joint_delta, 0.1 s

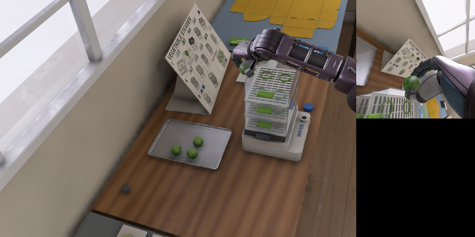R joints 125 43 -118 49 78 -66 20, 633 -454 345, 6 -34 -94, 93 -32 17, 31, tips 12 17 104, 20 60 106, 6 61 105, -8 35 47, -18 35 43. Torso joints 636. Base. Camera 243 446 1057, 44 -59 -67, -86 -50 -13

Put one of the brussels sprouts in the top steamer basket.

R532546452527480488540485t501512497i499494499m500494499r500500500l500500500 B500500500
